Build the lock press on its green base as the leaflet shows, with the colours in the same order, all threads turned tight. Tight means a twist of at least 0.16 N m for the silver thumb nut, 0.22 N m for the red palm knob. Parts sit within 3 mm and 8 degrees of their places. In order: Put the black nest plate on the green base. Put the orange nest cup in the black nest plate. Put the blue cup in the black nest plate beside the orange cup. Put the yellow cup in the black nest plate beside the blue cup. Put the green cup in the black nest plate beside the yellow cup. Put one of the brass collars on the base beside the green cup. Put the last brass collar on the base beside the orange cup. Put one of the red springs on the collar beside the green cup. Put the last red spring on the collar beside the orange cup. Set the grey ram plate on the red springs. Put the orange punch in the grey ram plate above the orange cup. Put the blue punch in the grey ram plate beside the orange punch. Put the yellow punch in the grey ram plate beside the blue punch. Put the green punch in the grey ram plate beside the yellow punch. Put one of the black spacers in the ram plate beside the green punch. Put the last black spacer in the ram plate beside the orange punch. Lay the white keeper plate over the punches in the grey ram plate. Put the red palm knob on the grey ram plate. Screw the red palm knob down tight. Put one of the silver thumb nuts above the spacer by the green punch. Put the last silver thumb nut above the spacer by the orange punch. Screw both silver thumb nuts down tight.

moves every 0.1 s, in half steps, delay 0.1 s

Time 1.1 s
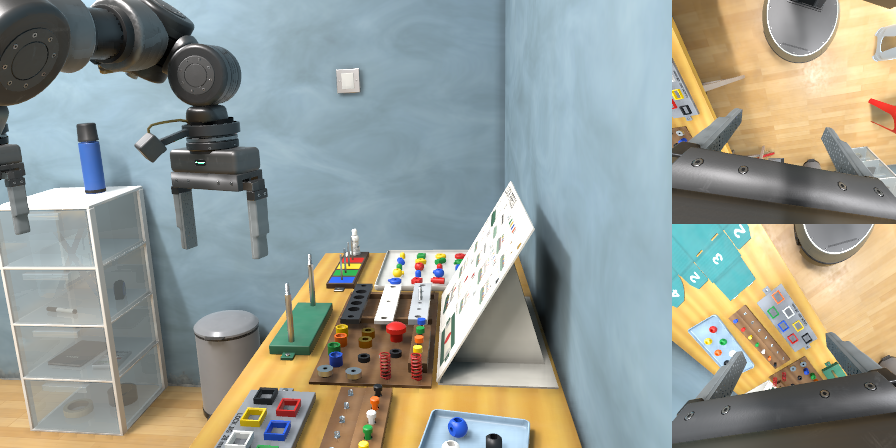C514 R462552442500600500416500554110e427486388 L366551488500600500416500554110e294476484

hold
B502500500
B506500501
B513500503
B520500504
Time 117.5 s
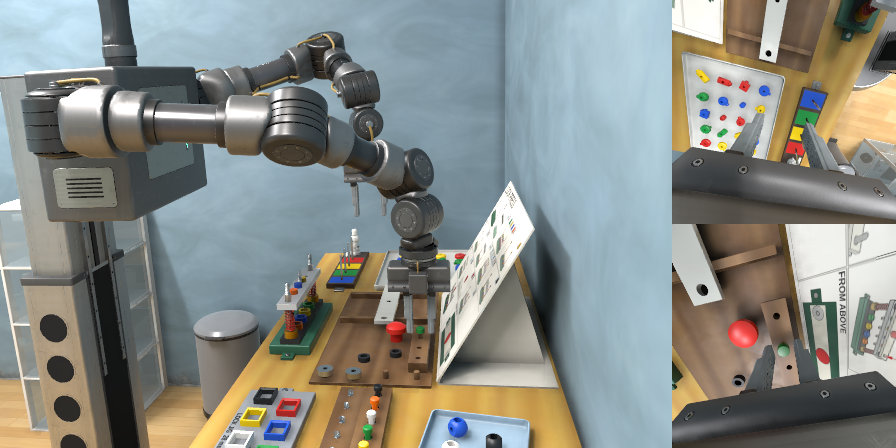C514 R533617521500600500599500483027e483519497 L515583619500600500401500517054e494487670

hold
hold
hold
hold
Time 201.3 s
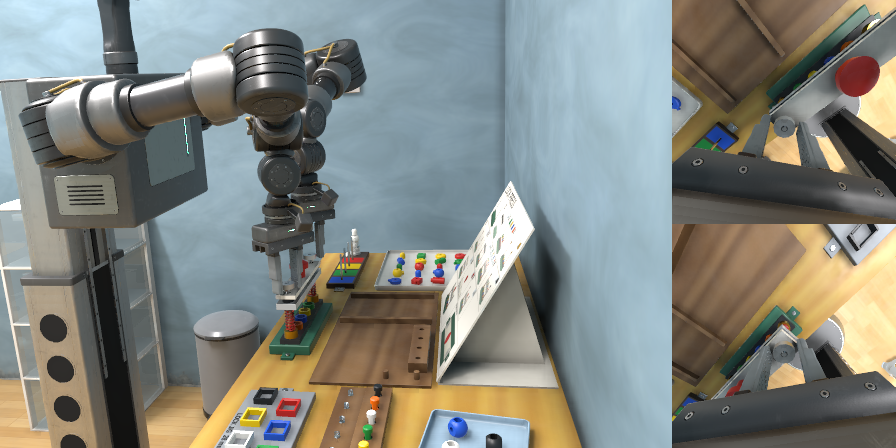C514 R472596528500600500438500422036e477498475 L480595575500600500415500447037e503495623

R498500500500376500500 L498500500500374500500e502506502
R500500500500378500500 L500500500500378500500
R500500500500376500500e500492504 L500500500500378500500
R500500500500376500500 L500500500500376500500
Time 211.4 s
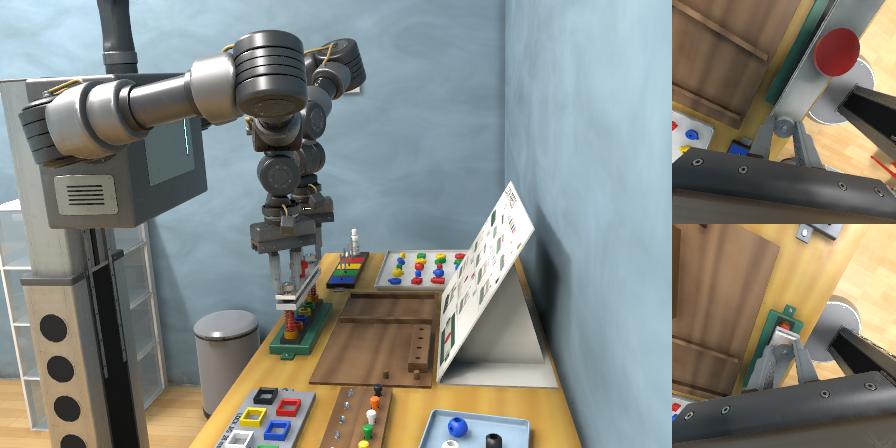C514 R472596528500600500405500468025e477499475 L480596575500600500400500501027e503495622

R500500502500624500500e500502498 L500500502500624500500
R500500502500624500500 L500500502500624500500
R500500502502624500500 L500500500500626500500
R500500502502616500500e500504496 L500500500500616500500e498488496
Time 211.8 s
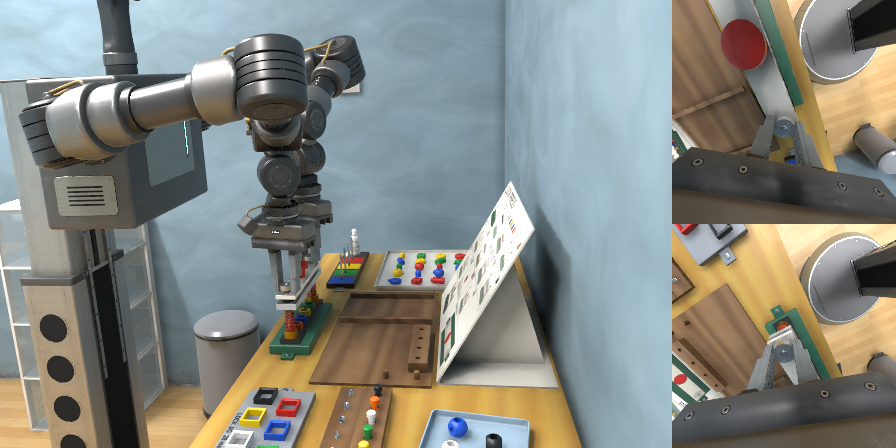C514 R472596528500600500416500554025e477500475 L480596575500600500437500578027e502493622

R500500502500574500500 L500500500500574500500
R500500502500530500500
hold
L500500500500500500500
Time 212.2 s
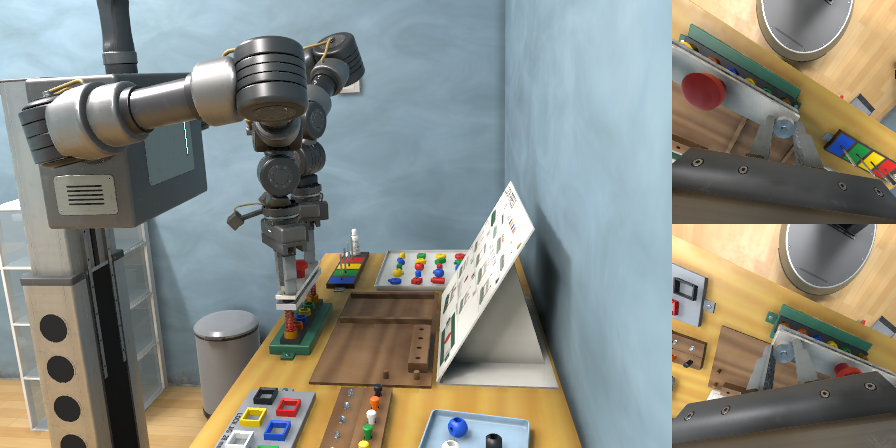C514 R472596528500600500457500590025e478500475 L480596575500600500488500599027e502492621

R500500502500498500511 L500500500500500500510
hold
hold
hold
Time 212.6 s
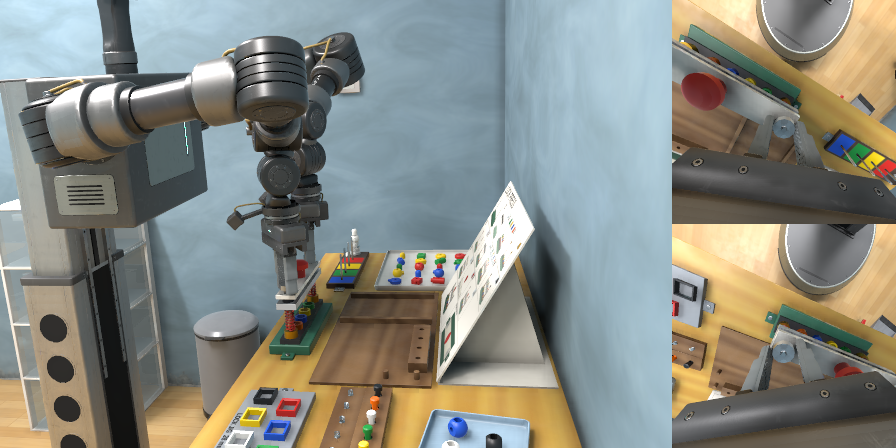C514 R472596528500600500457500590036e478500475 L480596575500600500488500599036e502492621

R500500498500492500500 L500500500500492500500
R498500498500450500500 L500498500500452500500
R498500500500406500500 L500498502500406500500
R500500502500382500500e500494502 L500500502500380500500
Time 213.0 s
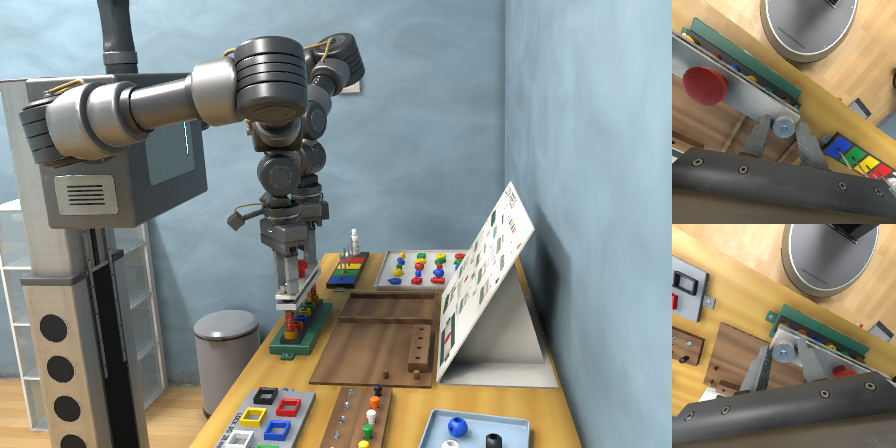C514 R472596528500600500444500583036e478500474 L480596575500600500474500597037e502492621

R500500500500376500500 L500502500500376500500
R500500500500376500500 L500500500500376500500e500502498
R500500498500376500500 L500500500500376500500
R500500500500374500500e500490504 L500498500500376500500
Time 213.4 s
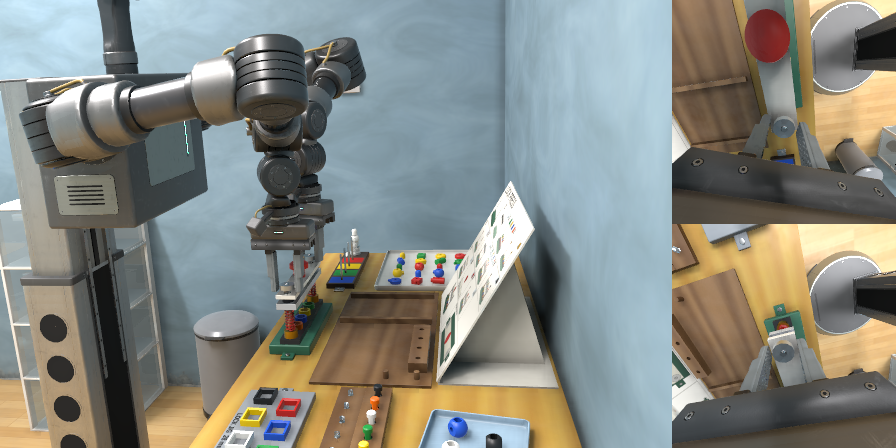C514 R472596528500600500401500511036e477500475 L480596575500600500410500543037e502494622

R500500500500376500500 L498500500500376500500
R500498502500376500500 L500500502500376500500
R500498500500376500500 L500500500500376500500e502504502
R500500500500378498500 L500500500500376500500
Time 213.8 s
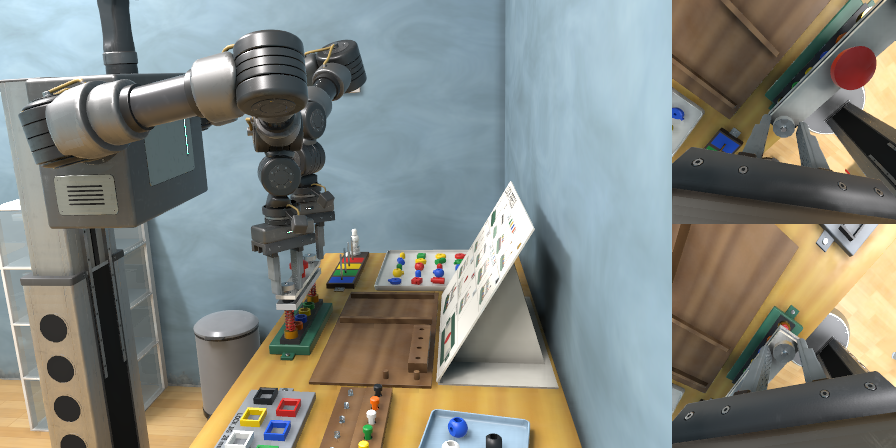C514 R472596528500600500430500429036e477499475 L480596575500600500410500455037e503496623

R500500500500376498500e500490504 L500500500500376500500
R498500500500376500500 L500500500500376500500
R500500500500376500500 L500500500500376500500
R500500500500374500500e500494502 L498500500500374500500e500504498
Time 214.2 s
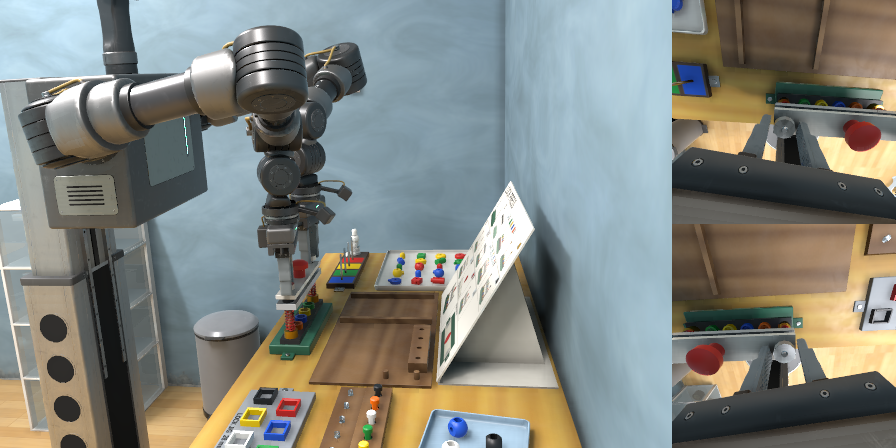C514 R472596528500600500511500401036e477497476 L480596575500600500478500402037e503497624

R500500500500374500500 L498500498500374500500
R500498500500376500500 L500498500500376500500
R500500500500376500500e500494502 L500500500500376500500e502506502
R500500500500376500500 L500500502500378500500
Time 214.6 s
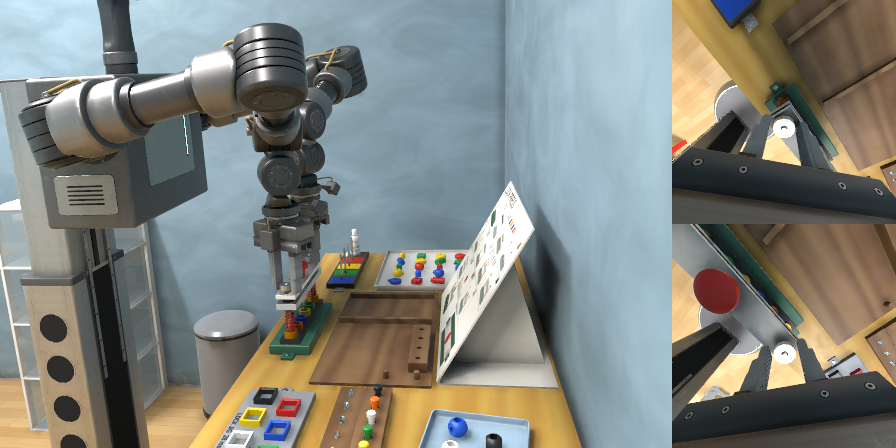C514 R472596528500600500585500447036e477496476 L480596575500600500563500422037e504499624

R500500500500374500500 L500500500500376502500
R500500500500374500500e498492502 L500500500500374502500e504506504
R500500500500376500500 L500500500500374500500
R500500500500376500500 L498500500500376500500
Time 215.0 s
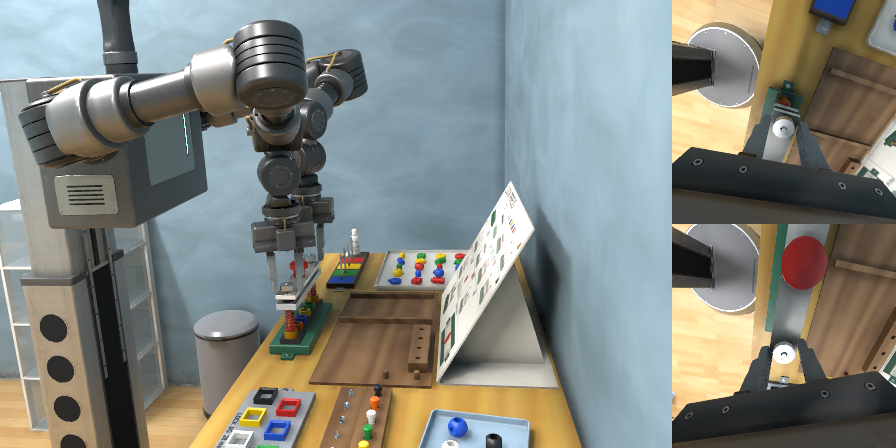C514 R472596528500600500594500533036e477495477 L480596575500600500600500500037e504500625

R498500500500384500464 L498500500500384500464
R500500500500428500500 L500500500500426500500
R500500500500472500500e500496502
L500500500500496500500
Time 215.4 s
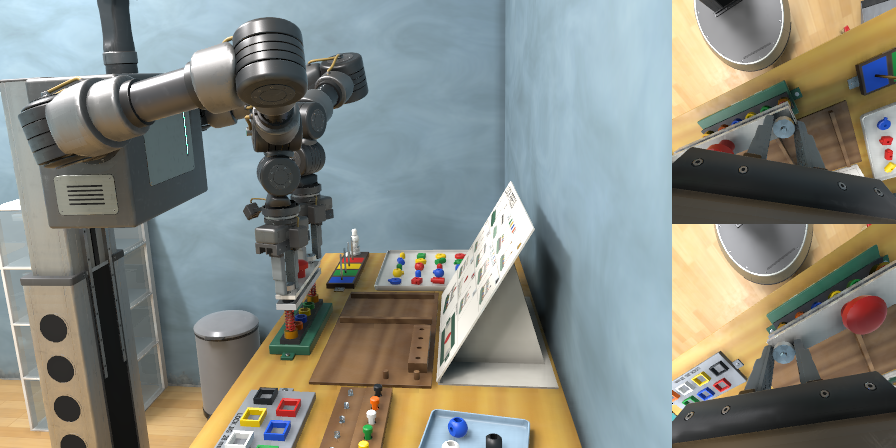C514 R472596528500600500546500589026e477495477 L480596575500600500572500569026e504502625

R500500500500508500500 L500500500500508500500e500492500
R500500500500550500500 L500500500500550500500e500490500
R500500500500596500500 L500500500500596500500
R500500500500618500500 L500500500500618500500
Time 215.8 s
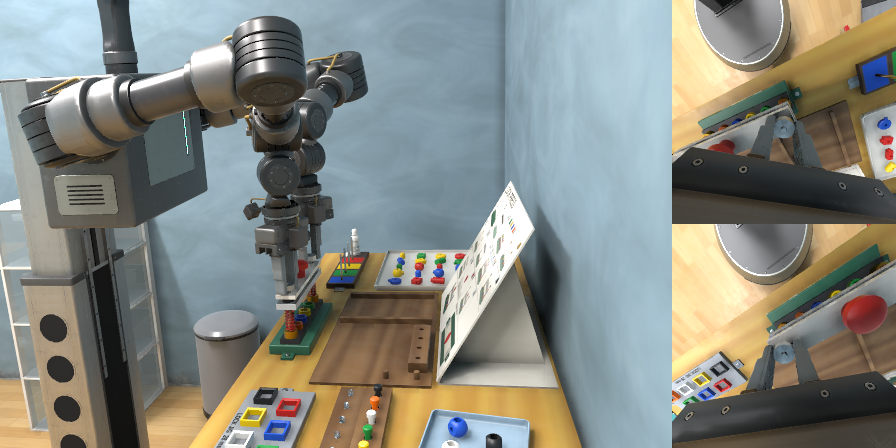C514 R472596528500600500556500583026e477494477 L480596575500600500580500560025e504501625

R500500500500624500500e500502498 L500500500500624500500e498490498
R500500500500624500500 L500500500500624500500
R500500500500626500500 L500500500500626500500
R500500500500624500500e500504496 L500500500500622500500
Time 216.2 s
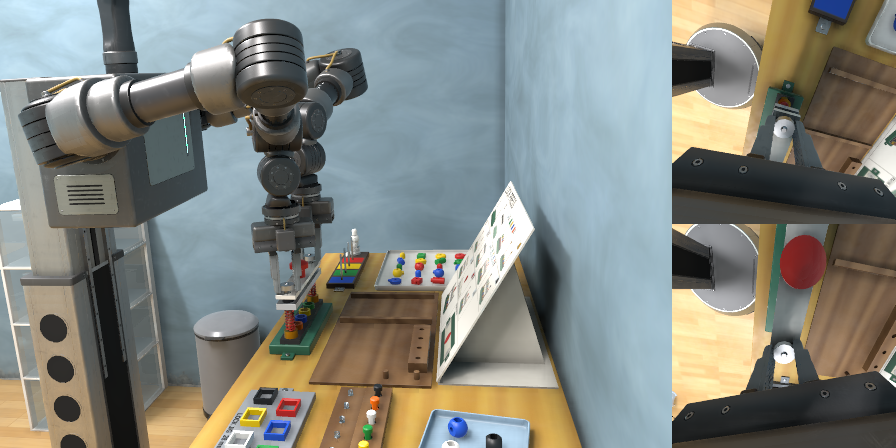C514 R472596528500600500600500510026e477495477 L480596575500600500597500477025e504500624

R500500500500624500500 L500500500500624500500
R500500500500624500500 L500500500500624500500e496488494
R498500500500622500500 L500500500500624500500
R498500500500624500500e500502498 L500500500500626498500
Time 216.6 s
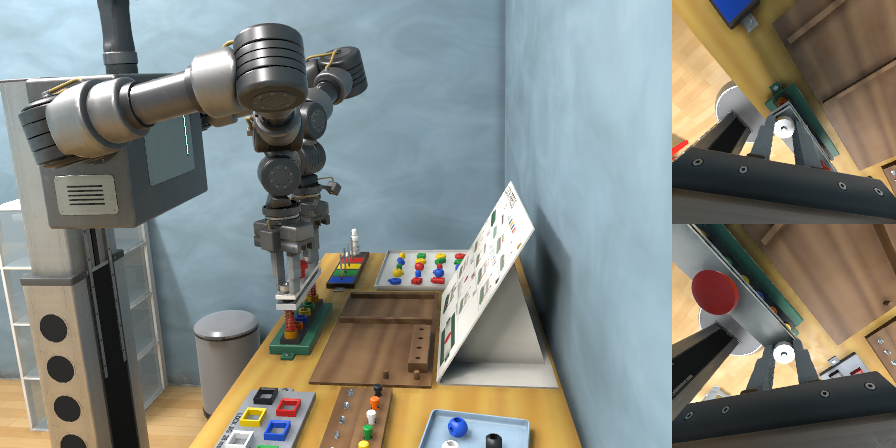C514 R472596528500600500570500429026e477497476 L480596575500600500544500410025e503498624

R498500500500626500500 L500500500500624498500
R498500502500624500500 L500500500500622500500
R498500502500626500500 L500500502500626500500e498490498
R498500502500622500500 L500500502500624500500
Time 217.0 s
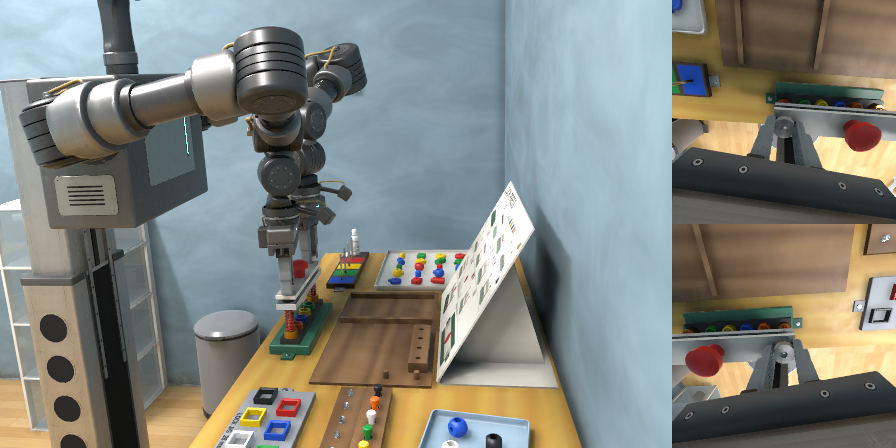C514 R472597528500600500487500401026e477498476 L480596575500600500456500410025e503497623

R498500502502624500500e498502498 L500500502500626500500
R498500502502624500500 L500500502500624500500
R498500502500624500500 L500500502500624500500e498488498
R498500502500626500500 L500500500500624500500
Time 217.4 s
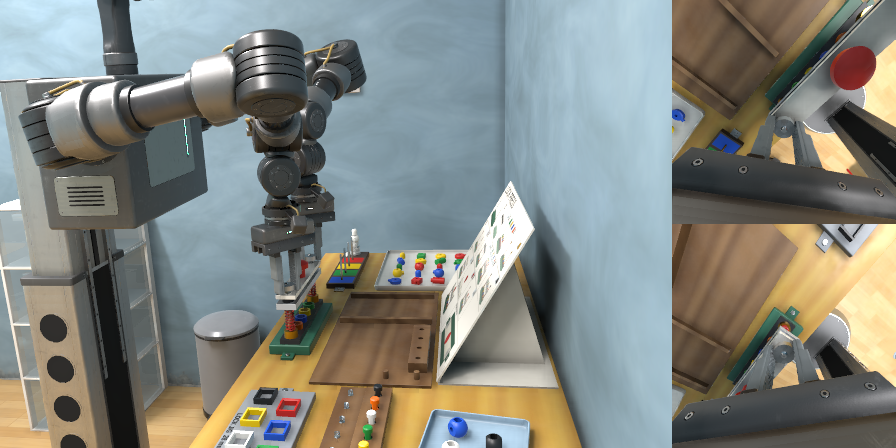C514 R472597528500600500415500447026e477499475 L480596575500600500403500477025e503495623

R500500502500624500500 L500500500500624500500
R500500502502624500500e498504496 L500500502500626500500
R500500502502624500500 L500500502500624500500
R500500502500624500500 L500500502500624500500e498488498
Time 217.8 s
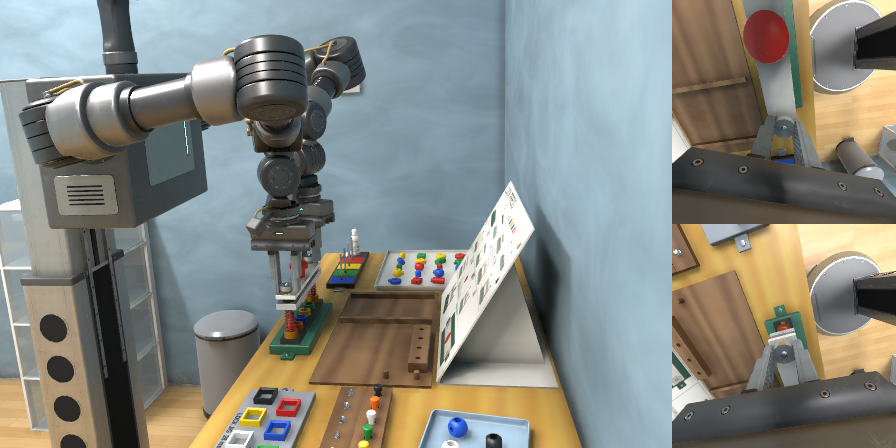C514 R472597528500600500406500534026e477500475 L480596575500600500422500562025e502494622

R500500502500614502500 L500500500500614500500
R500500502500574500500 L500500500500574500500
R500500502500530500500
hold
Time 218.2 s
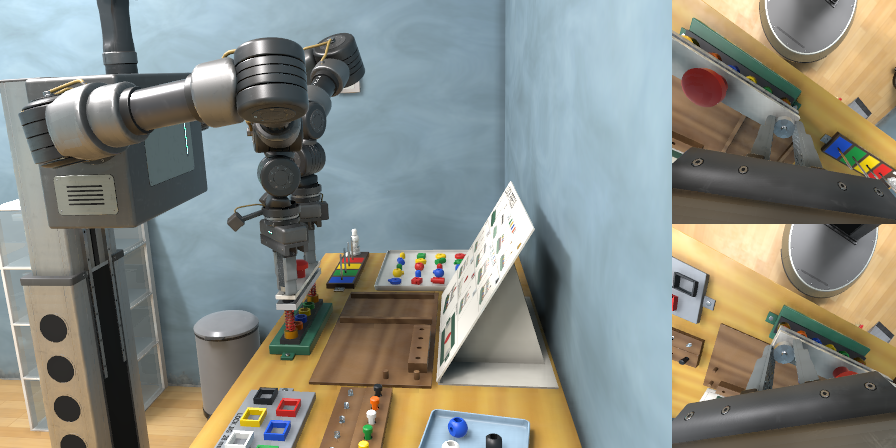C514 R472597528500600500454500589026e478501474 L480596575500600500486500599025e502492621

hold
R502500502502498500510 L500500500500500500511
hold
R502500502500500500500
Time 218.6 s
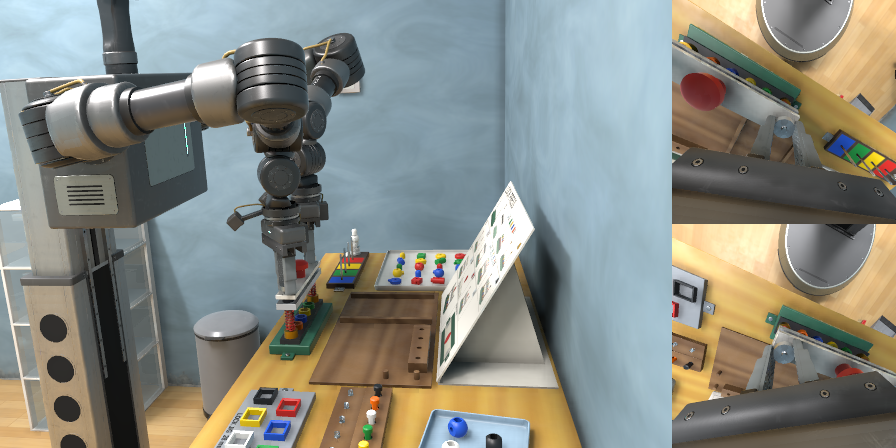C514 R472597528500600500457500590026e478501474 L480596575500600500488500599025e502492621

hold
L500500502
hold
R498500500500490500500 L500500500500492500500
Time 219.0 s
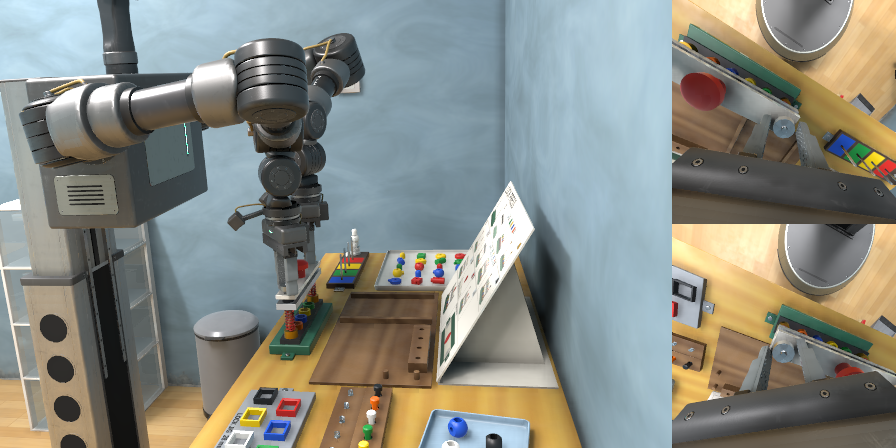C514 R472597528500600500457500590036e478501474 L480596575500600500488500599036e502492621

R498500500500450500500 L500500500500450500500
R500500500500406500500e500492502 L500500500500406500500
R500498500500380500500 L500500500500382500500
R500498500500376500500 L500500500500376500500e502504502
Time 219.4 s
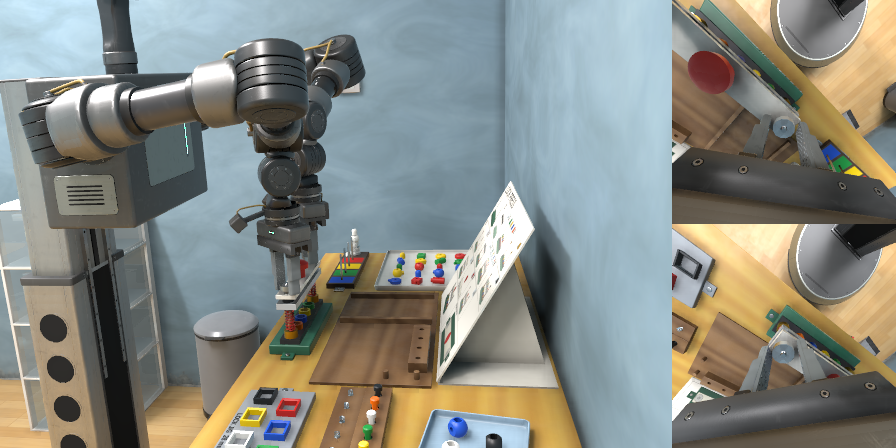C514 R472597528500600500429500571036e478501475 L480596575500600500456500590036e502493622

R498500500500376500500 L500500500500376500500
R500500500500376500500 L500500500500376500500
R500500500500376500500e500492502 L498500500500376500500e502506502
R500500500500376500500 L500500500500376500500
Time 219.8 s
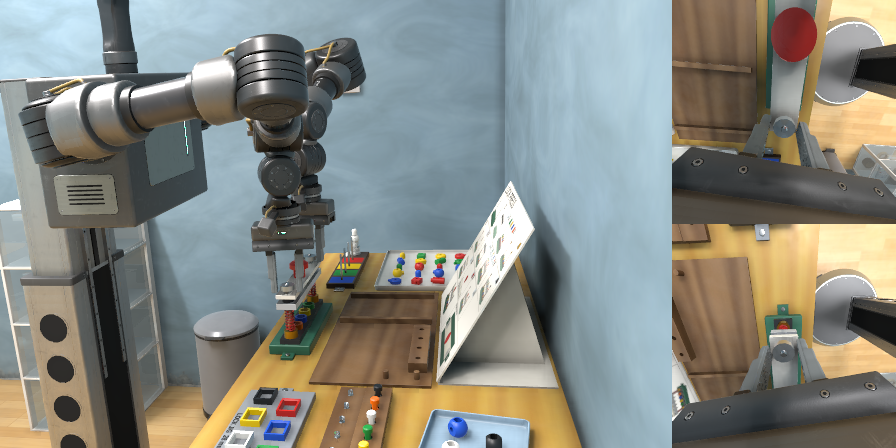C514 R472597528500600500401500488036e478500475 L480596575500600500402500521036e503495622

R500500500500376500500 L500498500500376498500
R500500500502378500500e498492500 L500500500500376500500e500504500
R500500500502376500500 L500500500500376500500
R498500500500376498500 L500500500500376500500
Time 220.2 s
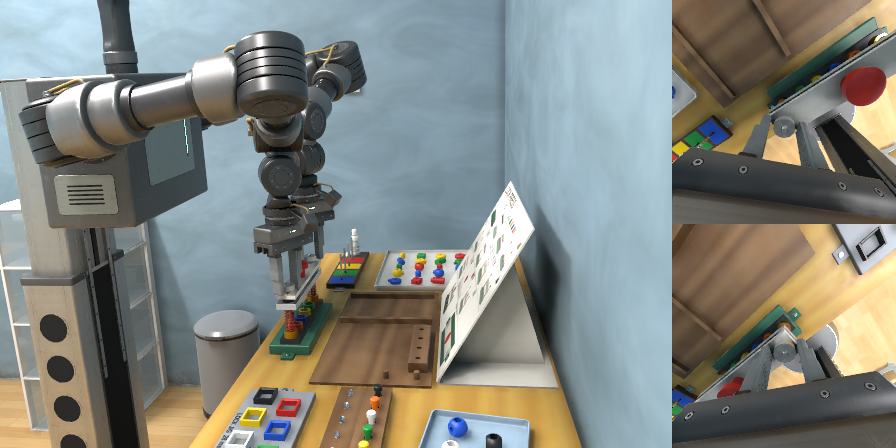C514 R472597528499600500447500415036e478498475 L480596575500600500423500437036e503496623

R498500500500376498500 L500500500500376500500
R500500500500376500500e500492502 L500500502500376500500
R500500500500374500500 L500500502500376500500
R500498500500374500500 L498498500500376500500e500502500
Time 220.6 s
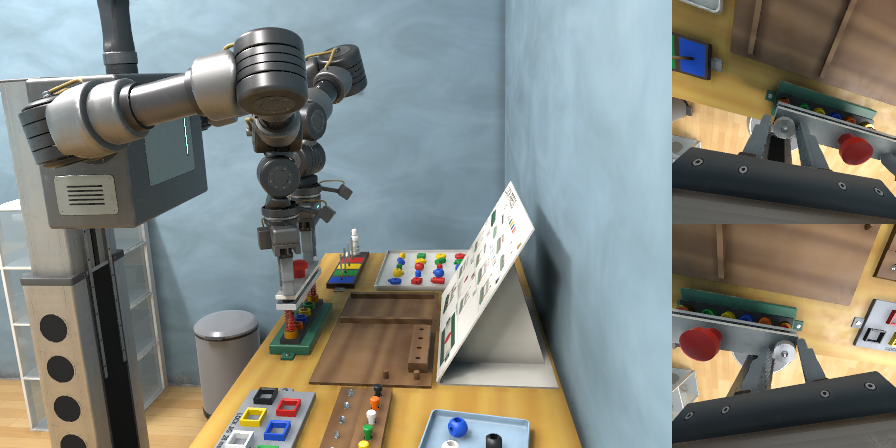C514 R472597528500600500532500405036e477497476 L480596575500600500500500400036e503498624

R500500500500378500500 L498500500500376500500
R500500500500378500500e500492502 L500500500500376500500
R500500500500376500500 L500500500500376500500
R500498500500376500500 L500500500500378500500e500504498
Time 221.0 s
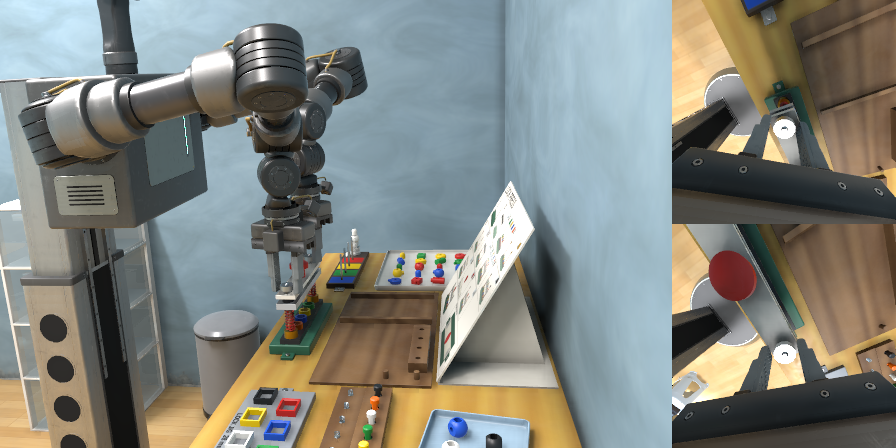C514 R472597528500600500594500467036e477496477 L480596575500600500579500439036e504499624

R500500500500376500500 L498500500500376500500
R500500500500376500500e500492502 L500500500500374500500
R500500500500376500500 L500500500500376502500
R500498500500384500464 L500500500500384500464
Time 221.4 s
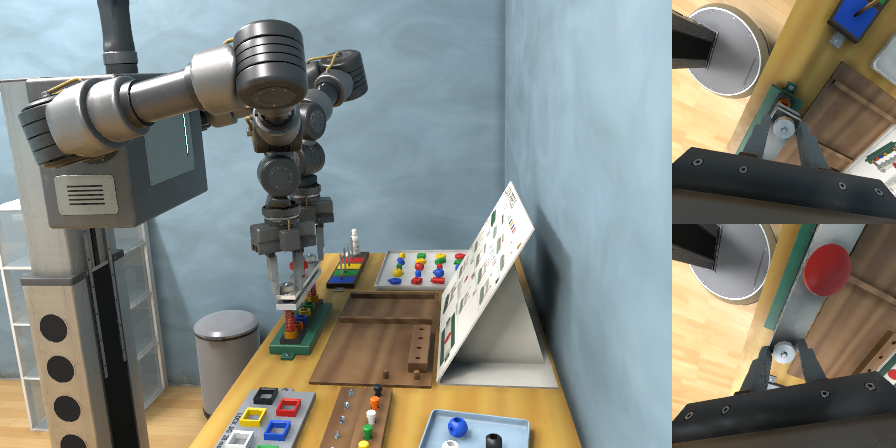C514 R472597528500600500585500552036e477495477 L480596575500600500597500522036e504501624

R500500500500426500500 L500500500500426500500e500500500
R500500500500470500500 L498500500500470500500
hold
hold
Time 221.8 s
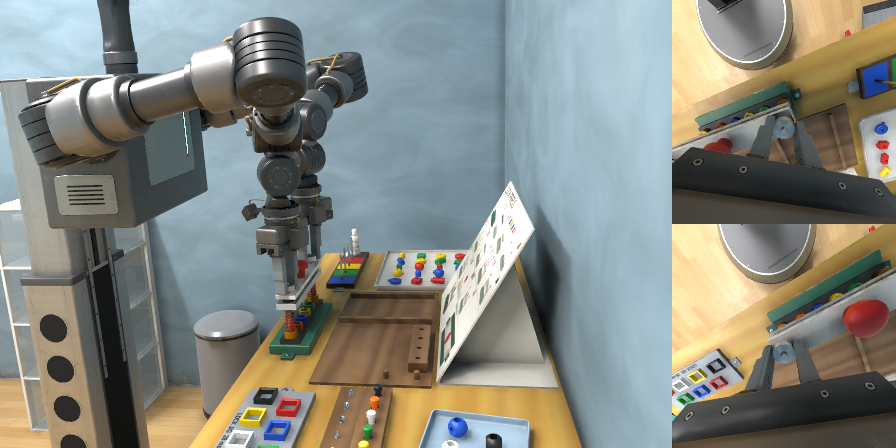C514 R472597528500600500544500590027e477495477 L480596575500600500571500571026e504502624

hold
R500500500500508500500 L500500500500510500500
R500500500500550500500e500498500 L500500500500550500500
R500500500500594500500 L500500500500594500500
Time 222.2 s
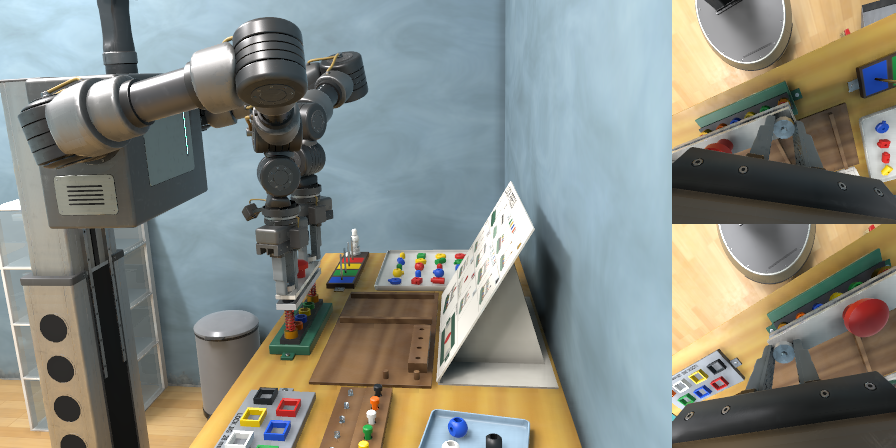C514 R472597528500600500549500587026e477495477 L480596575500600500575500566026e504501624

R500500500500618500500 L500500500500618500500
R500500500500622500500e500504496 L500500500500622500500
R500500500500622500500 L500500500500622500500
R500500500500622500500 L500500500500622500500e498488498
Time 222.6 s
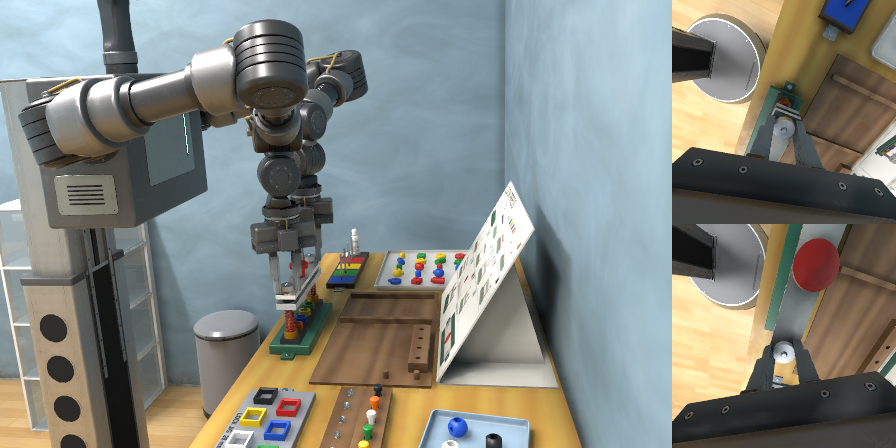C514 R472597528500600500598500522026e477495477 L480596575500600500599500489026e504501624

R500500500500624500500 L500500500500622500500
R500500500500624500500e500502498 L500500500500622500500
R500500500500622500500 L500500500500622500500
R500500500500622500500 L500500500500624500500e498490496
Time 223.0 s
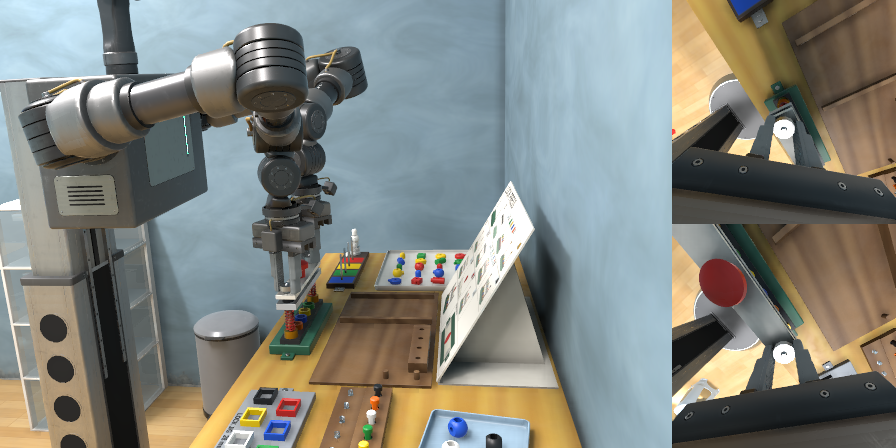C514 R472597528500600500579500438026e477496476 L480596575500600500555500416026e504499624

R500500500500624500500 L500500500500624500500
R498500500500622500500 L498500500500622500500
R498500502500624500500e500502498 L498500500500624500500
R498500502500614500500 L498500502500616500500
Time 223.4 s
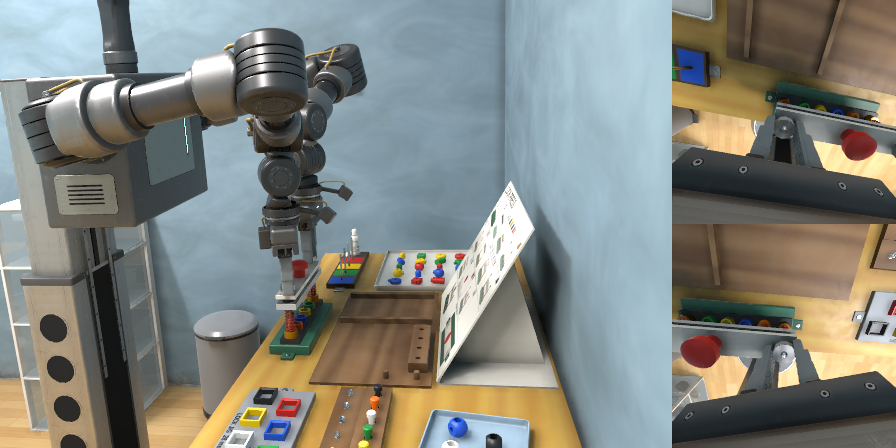C514 R472597528500600500502500400026e478498476 L480596575500600500470500405026e503498623

R498500502500574500500 L500500502500574500500
R498500502500530500500 L500500502500528500500
hold
hold
